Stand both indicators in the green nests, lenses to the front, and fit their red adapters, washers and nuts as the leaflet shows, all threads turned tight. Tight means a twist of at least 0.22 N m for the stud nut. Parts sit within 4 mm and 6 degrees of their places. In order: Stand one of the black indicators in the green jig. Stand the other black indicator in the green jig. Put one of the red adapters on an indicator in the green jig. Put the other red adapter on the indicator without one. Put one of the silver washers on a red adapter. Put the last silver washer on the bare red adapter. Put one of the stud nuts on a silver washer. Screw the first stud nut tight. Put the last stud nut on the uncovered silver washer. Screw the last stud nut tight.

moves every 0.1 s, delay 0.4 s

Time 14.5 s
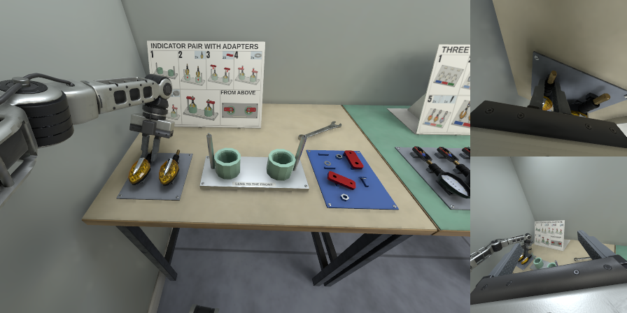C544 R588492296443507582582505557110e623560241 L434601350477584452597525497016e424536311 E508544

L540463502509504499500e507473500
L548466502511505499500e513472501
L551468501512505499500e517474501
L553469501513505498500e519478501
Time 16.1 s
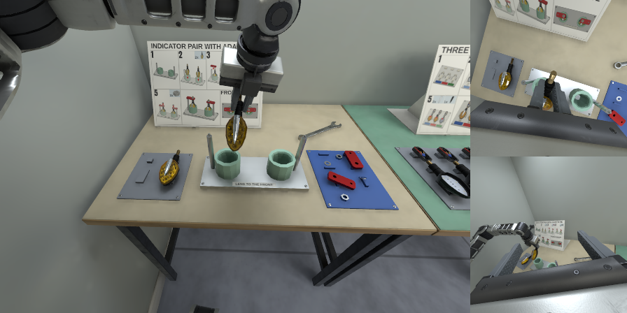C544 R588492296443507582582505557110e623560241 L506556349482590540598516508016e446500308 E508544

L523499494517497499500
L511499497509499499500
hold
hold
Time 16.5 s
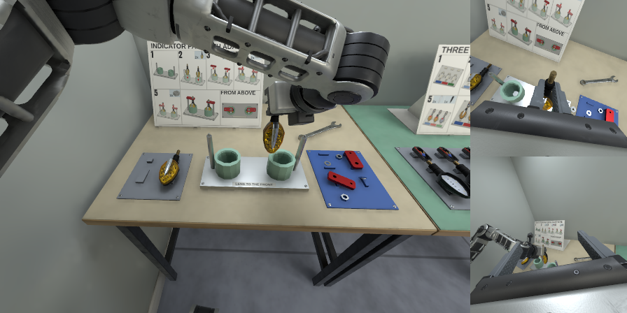C544 R588493297443507582582505557110e623560241 L526555345481562576598504521016e468499303 E508544

L500500500
hold
hold
hold
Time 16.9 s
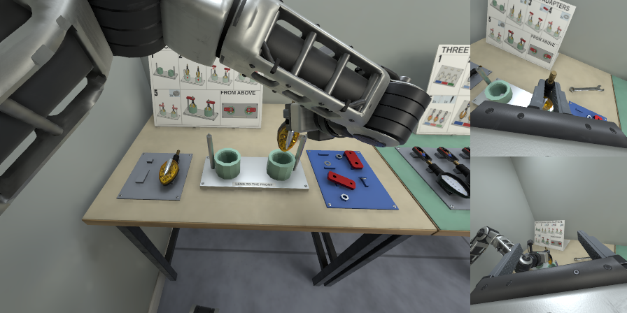C544 R588493296443507582582505557110e623560241 L533555343480549585597499523016e477500300 E508544

L500512501
L500524501
L501532500
L501535500
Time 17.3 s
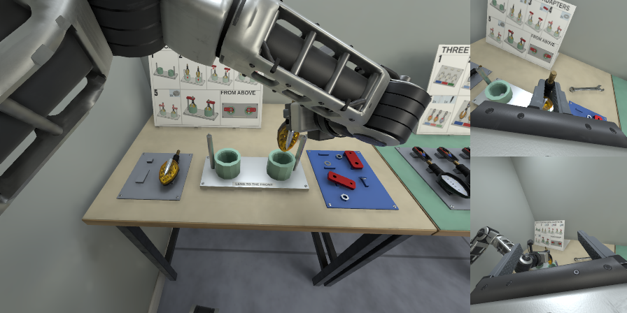C544 R588493296443507582582505557110e623560241 L533555343480549585597499523016e477500300 E508544

L500530499499500500500
L500522499
L500516500e502516504
L500513500e500517505
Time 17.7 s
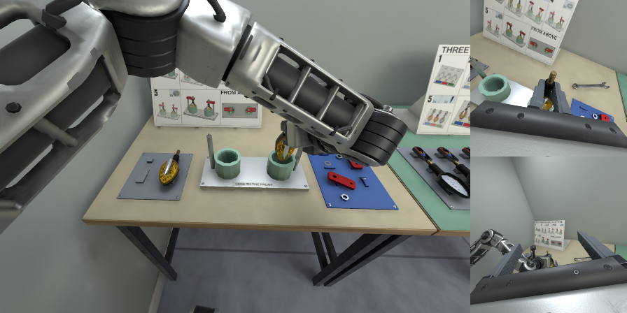C544 R588493296443507582582505557110e623560241 L533564343480549585597499523016e479505302 E508544

L500507500
hold
hold
hold
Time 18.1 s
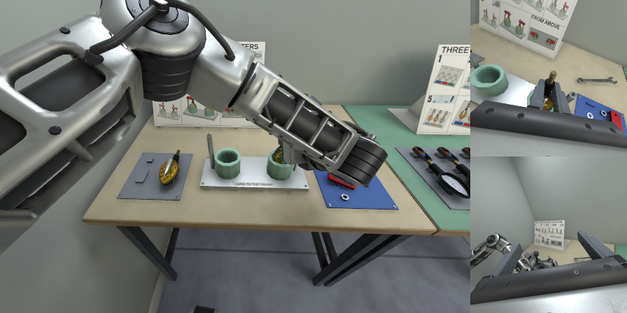C544 R588492296443507582582505557110e623560241 L533575343480550584597500523016e481513303 E508544

L500502500500500500522
hold
hold
hold
L501495495
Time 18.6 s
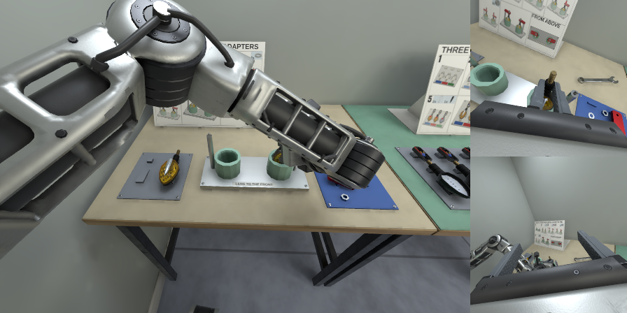C544 R588492296443507582582505557110e623560242 L533576343480550584597500524016e481515304 E508544

L503488488
L501482482498501500500
L495479481494504501500
L483478485488507502500
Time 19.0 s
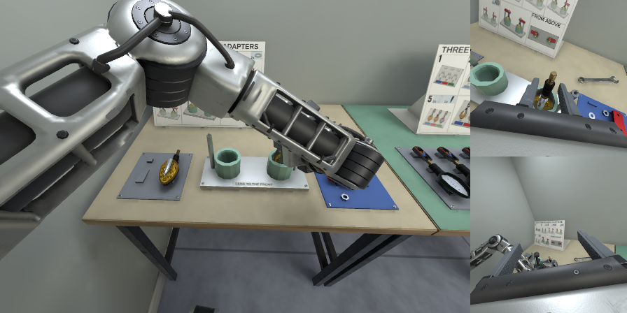C544 R588492296443507582582505557110e623560241 L533576343480550584597500524038e481515304 E508544

L468479490481512503500
L456478493475516504500
L449477492471517506500
L445480494470516509500
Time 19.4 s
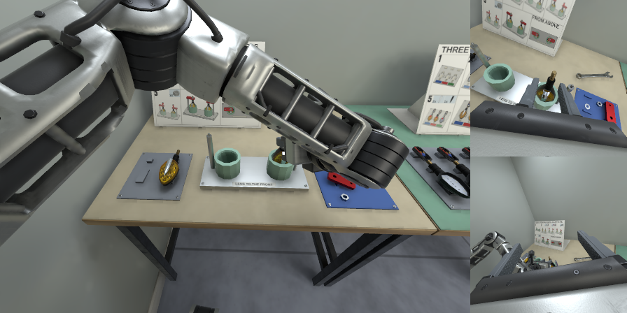C544 R588492296443507582582505557110e623560242 L533570336482553583598501521038e478510304 E508544

L442486498469514511500
L440495503469509512500
L440507509470502512500e467512497
L444518516471496511500e481515501
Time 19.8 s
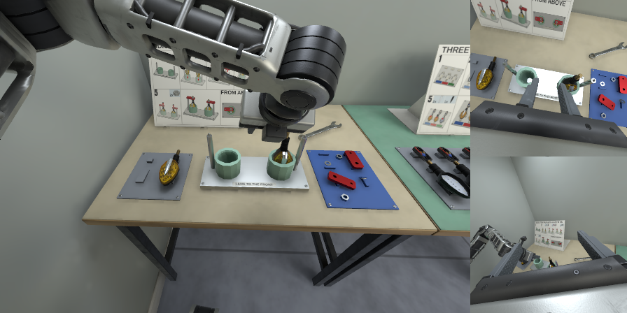C544 R588492296443507582582505557110e623560242 L512559332494581558599512493038e449501308 E508544

L449527521473491510500
L454533523476488509500
L458536524478485507500
L463535523480485505500
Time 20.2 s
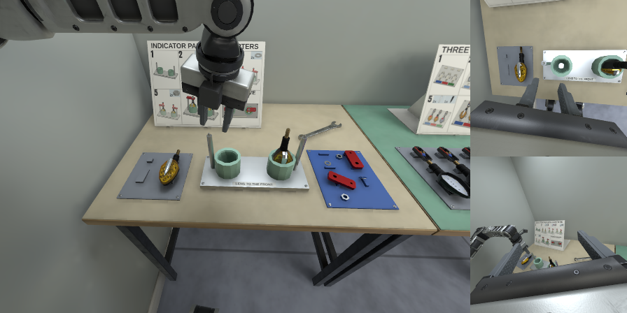C544 R588492296443507582582505557110e623560242 L487558334483597518595521476038e427504306 E508544

L467532522482486504500
L473527519485489503500
L481519514489492502500
L489512509494495501500
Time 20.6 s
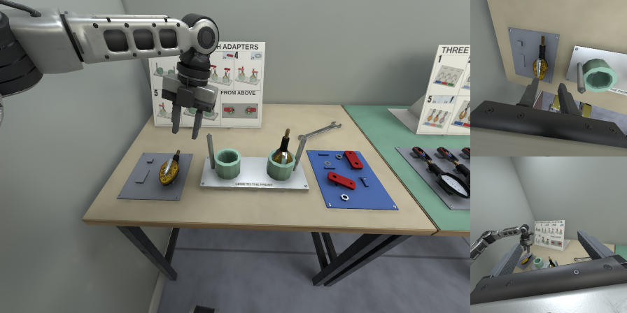C544 R588493296443507582582505557110e623560241 L467573344473594477596524487038e426515310 E508544

L495505504
hold
hold
hold
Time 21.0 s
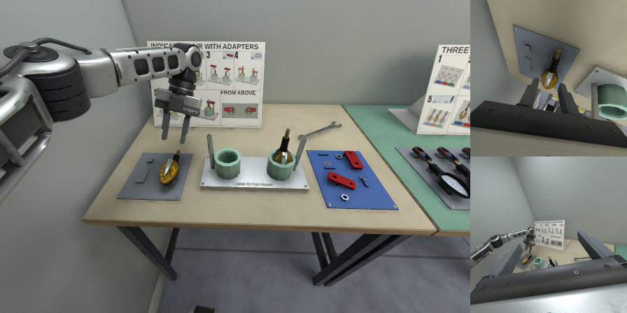C544 R588493296443507582582505557110e623560241 L456583351476585453597525496038e435526313 E508544

hold
hold
hold
L500508499
L499517498
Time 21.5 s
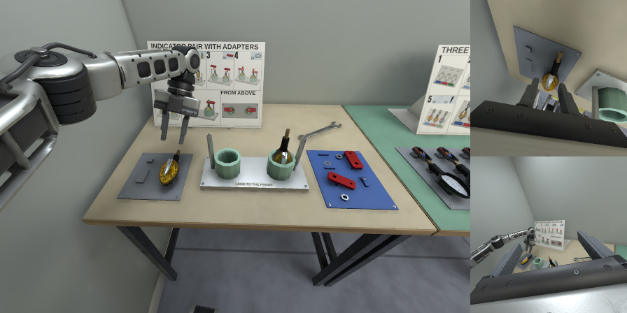C544 R588493296443507582582505557110e623560241 L456584352476585453597526497038e437528313 E508544

L498525498
L498528497e500511501
L499525497e500510500
L499520497e499509500
L499515498e500505500
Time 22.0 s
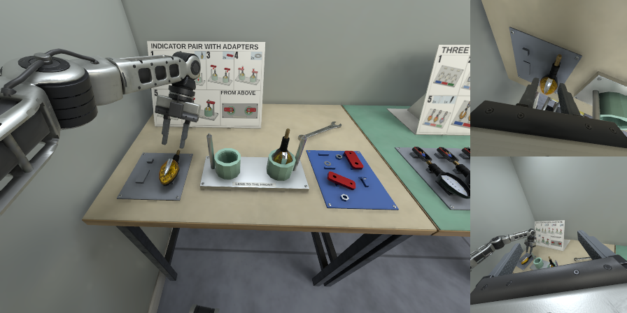C544 R588493296443507582582505557110e623560241 L455589351476585453597526497038e436530313 E508544

L499510499e501503500
L500506499e500502500
Le499501500
hold
